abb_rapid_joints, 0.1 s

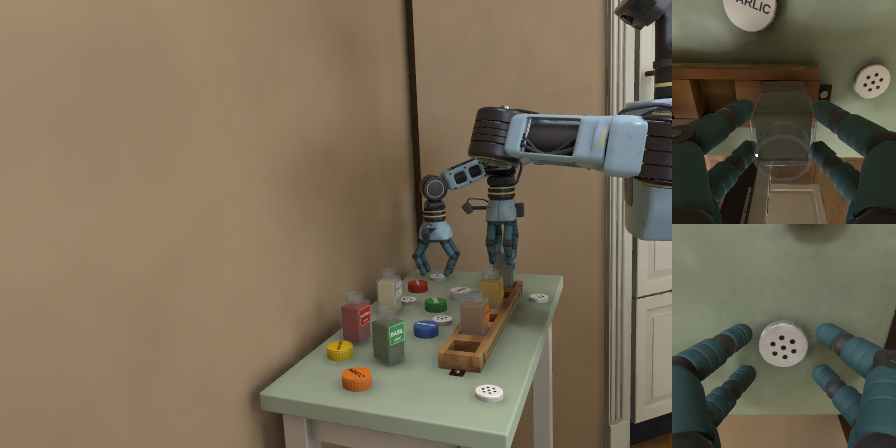R joints 90 38 -111 66 99 -71 27, 575 -278 27, 0 0 -100, 100 0 0, 46, tips 19 -31 131, 19 31 131, -19 31 131, -19 -31 131. L joints 98 -16 -104 72 -77 77 -4, 380 -160 100, 0 0 -100, 0 -100 0, 40, tips 19 27 130, 19 -29 131, -19 -28 131, -19 28 131. Torso joints 707. Base. Camera 135 1168 420, 45 -88 -17, -90 -44 -7
T_ROB_R: MoveAbsJ [90.2,37.7,-111.3,66.3,99.1,-70.7,27.0], vmax, fine, tool0;
T_ROB_R: g_MoveTo 45.6;
T_ROB_R: Set_thumb [18.6,-30.7,130.9];
T_ROB_R: Set_index [18.6,31.2,131.1];
T_ROB_R: Set_middle [-18.6,31.0,131.2];
T_ROB_R: Set_ring [-18.6,-31.2,131.3];
T_ROB_L: MoveAbsJ [98.3,-15.7,-104.3,72.2,-77.2,77.0,-4.4], vmax, fine, tool0;
T_ROB_L: g_MoveTo 40.0;
T_ROB_L: Set_thumb [18.6,27.1,130.4];
T_ROB_L: Set_index [18.6,-29.1,130.9];
T_ROB_L: Set_middle [-18.6,-28.0,131.0];
T_ROB_L: Set_ring [-18.6,28.2,130.8];
Set_torso [706.5];
Set_base [0.0,0.0,0.0];

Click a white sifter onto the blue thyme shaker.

T_ROB_R: MoveAbsJ [88.8,37.3,-111.3,65.5,98.7,-69.5,26.9], vmax, fine, tool0;
T_ROB_R: g_MoveTo 36.6;
T_ROB_R: Set_thumb [18.6,-25.7,130.9];
T_ROB_R: Set_index [18.6,26.2,131.1];
T_ROB_R: Set_middle [-18.6,26.0,131.2];
T_ROB_R: Set_ring [-18.6,-26.2,131.3];
T_ROB_L: MoveAbsJ [96.9,-15.9,-105.7,72.2,-78.2,75.5,-4.1], vmax, fine, tool0;
T_ROB_L: g_MoveTo 24.5;
T_ROB_L: Set_thumb [18.6,11.0,126.5];
T_ROB_L: Set_index [18.6,-3.9,123.2];
T_ROB_L: Set_middle [-18.6,-3.2,123.0];
T_ROB_L: Set_ring [-18.6,3.9,123.2];
